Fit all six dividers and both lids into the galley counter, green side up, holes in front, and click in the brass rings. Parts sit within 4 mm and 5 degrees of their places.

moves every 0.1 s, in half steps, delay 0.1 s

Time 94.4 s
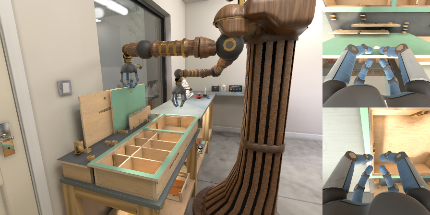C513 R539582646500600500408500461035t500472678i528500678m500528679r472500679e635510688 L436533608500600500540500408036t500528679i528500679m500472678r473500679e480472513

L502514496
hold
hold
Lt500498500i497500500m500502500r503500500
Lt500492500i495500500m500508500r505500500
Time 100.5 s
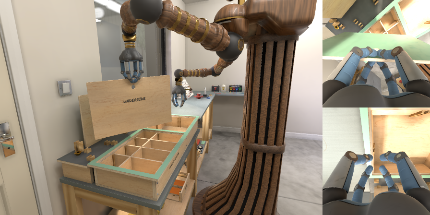C513 R539582646500600500408500461035t500472678i528500678m500528679r472500679e635509688 L455515508501600500514500599011t500516676i513504674m497485676r485496675e492448409

L460500470498468502500t496474481e502500496
L474496480500478502500t496474481e502498498
L484494486500486502500t496474481i478479484m519534472r528522478e500498502
L494494492500492500500t496474481e498500504
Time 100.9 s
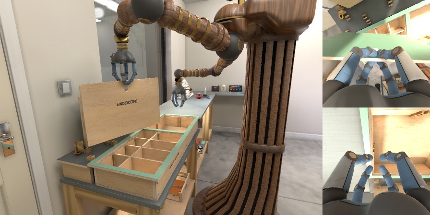C513 R539582646500600500408500461035t500472678i528500678m500528679r472500679e635509688 L448517502500600500495500600011t500516676i513504674m498485676r485496675e493448408

Lt496474481e496500506
Lt496474481
Lt496474481m519534471
Lt496474481
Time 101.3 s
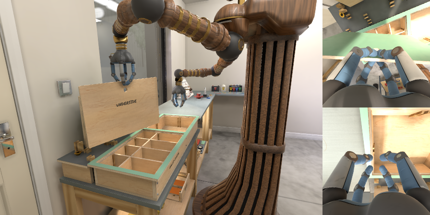C513 R539582646500600500408500461035t500472678i528500678m500528679r472500679e635509688 L448517502500600500494500600011t500516676i513504674m498485676r485496675e493448408

Lt496474481
Lt496474481
L504490502t496474481
Lt496474480
Lt496474480
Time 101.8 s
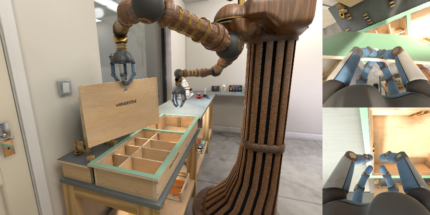C513 R539582646500600500408500461035t500472678i528500678m500528679r472500679e635509688 L448517502500600500494500600011t500516676i513504674m498485676r485496675e493448408

Lt496474480
Lt495474480
Lt495474480
Lt495474480 B496495500
Lt495474480 B489487500
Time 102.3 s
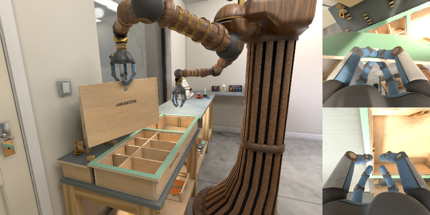C513 R539582646500600500408500461035t500472678i528500678m500528679r472500679e635509688 L448517502500600500494500600011t500516676i513504674m498485676r485496675e493448408

L508488502t495474480 B481478500
Lt495474480 B474470500
Lt495474480 B467463500
Lt495474480 B462457500
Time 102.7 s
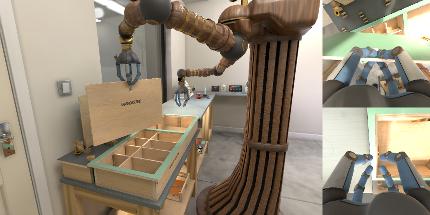C513 R548582651500600500408500461035t500472678i528500678m500528679r472500679e645509693 L457517507500600500494500600011t500516676i513504674m498485676r485496675e503448413

Lt495474480 B460454500
Lt495474480 B459452501
Lt495474480 B458452501
Lt495474480 B459453500
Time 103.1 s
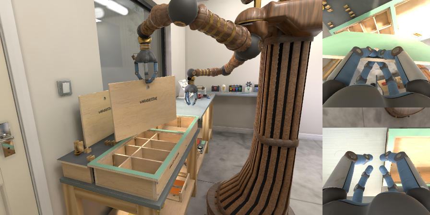C513 R575582665500600500408500460035t500472678i528500678m500528679r472500679e674509709 L484517521500600500494500600011t500516676i513504674m498485676r485496675e533448428

Lt495474480 B462456500
Lt495474480i478478483 B466461500
Lt495474480 B472468500
Lt495474480 B479475500
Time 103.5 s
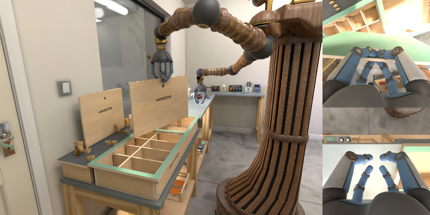C513 R597582676500600500408500460035t500472678i528500678m500528679r472500679e694509719 L507517533500600499494501600011t500516676i513504674m498485676r485496675e553448439

Lt495474480 B486483500
Lt495474480 B493493500
Lt495474480
Lt495474480
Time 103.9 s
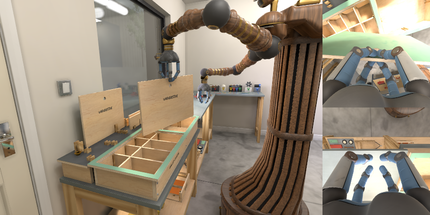C513 R604582680500600500408500460035t500472678i528500678m500528679r472500679e699509722 L513517537500600499494501600011t500516676i513504674m498485676r485496675e558448442

Lt495474480
Lt495474480
Lt495474480
Lt495474480
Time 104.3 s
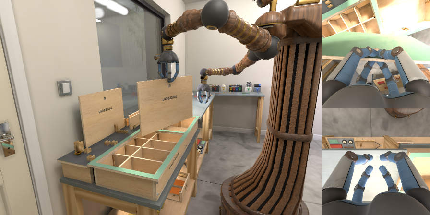C513 R603582679500600500408500460035t500472678i528500678m500528679r472500679e699509722 L512517536500600500494500600011t500516676i513504674m498485676r485496675e558448442

Lt495474480
Lt495474480
Lt495474480
L500492498t495474480
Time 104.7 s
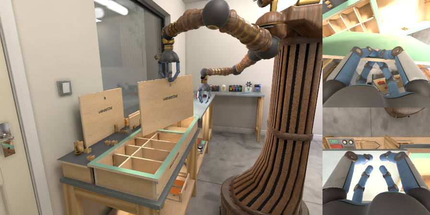C513 R604582680500600500408500460035t500472678i528500678m500528679r472500679e699509722 L513517536500600500494500600011t500516676i513504674m498485676r485496675e558448442

L476490486500496500500t495474480
L444490470500490500500t495474480
L420492457500488500500t495474480
L410492453500486502500t495474480i477478483m518535471e490510512
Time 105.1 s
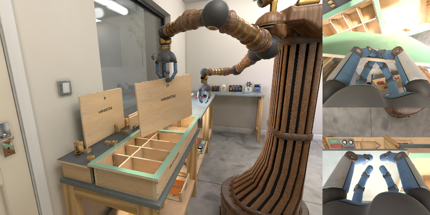C513 R604582680500600500408500460035t500472678i528500678m500528679r472500679e699509722 L504517532501600500489500599011t500515676i513504674m498485676r485496675e557450442

L410492451500486502500t495474480e488506516
L412490453500486502500t495474480e484508522
L414490455500486502500t495474480e482510526
L414490455500486502500t495474480e478508534
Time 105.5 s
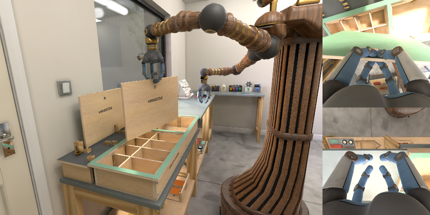C513 R603582679500600500408500460035t500472678i528500678m500528679r472500679e699509722 L484517521501600500479500598011t500516676i513504674m498485676r485496675e555452445

L412490455500486502500t495474480e476506540
L412490455498486502500t495474481e476506546
L412490455498486502500t495474480e474506554
L412492455500488504500t495474480e468512560
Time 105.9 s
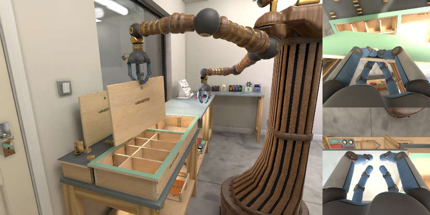C513 R603582679500600500408500460035t500472678i528500678m500528679r472500679e699509722 L464517511501600500468500595011t500516676i513504674m498485676r485496675e550454453

L424504461500488504500t495474480e470516560
L442518472498490502500t495474480e474524558
L464532484498494502500t495474481e482528542
L486538492t495474481e488528522
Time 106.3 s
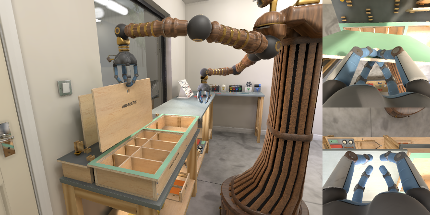C513 R603582679500600500408500460035t500472678i528500678m500528679r472500679e699509722 L448522503501600501461500592011t500516676i513504674m498485676r485496675e545459463

L498524498t495474480e496518512
L504500500t495474481e496506512
Lt495474481e496500514
Lt495474481
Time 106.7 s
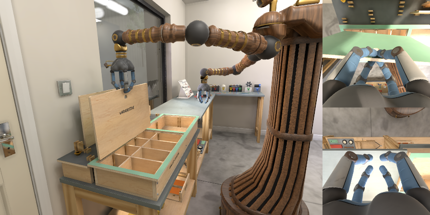C513 R603582679500600500408500460035t500472678i528500678m500528679r472500679e699509722 L447528502501600500460500592011t500515676i513504674m498485676r485496675e545461462

L504490502t495474481
Lt495474480
Lt495474480
Lt495474480
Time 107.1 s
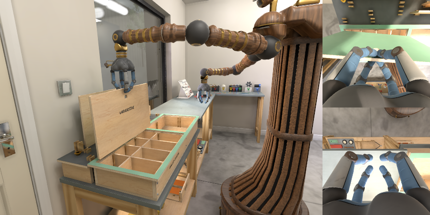C513 R603582679500600500408500460035t500472678i528500678m500528679r472500679e699509722 L447528502500600500460500592011t500515676i513504674m498485676r485496675e544461463

Lt495474481
Lt496474481
Lt496474481
L506488502t496474480
Lt496474480
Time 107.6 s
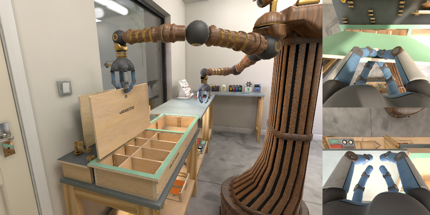C513 R603582679500600500408500460035t500472678i528500678m500528679r472500679e699509722 L447528503500600500460500592011t500515676i513504674m498485676r485496675e545461462

Lt496474481r527522479
L504488500t496474481
Lt496474481
L504492500500498500500t496474481
L504500500500492500500t496474481
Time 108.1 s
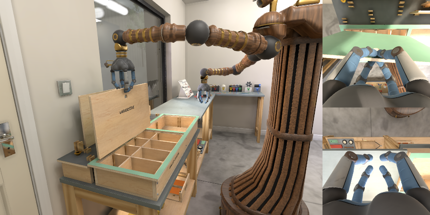C513 R603582679500600500408500460035t500472678i528500678m500528679r472500679e699509722 L447527503500600500460500592011t500515676i513504674m498485676r485496675e544461463

L506506500500490502500t496474481
L506508500500490502500t496474481m517535471
L504508498500492500500t496474480
L504508498t496474480
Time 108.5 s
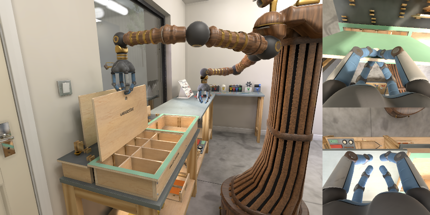C513 R603582679500600500408500460035t500472678i528500678m500528679r472500679e699509722 L447531502500600500454500589011t500515676i513504674m498485676r485496675e545463462

L504506498t496474481
L502498496t496474481
L502492494t496474481
L504492500498500502500t496474481
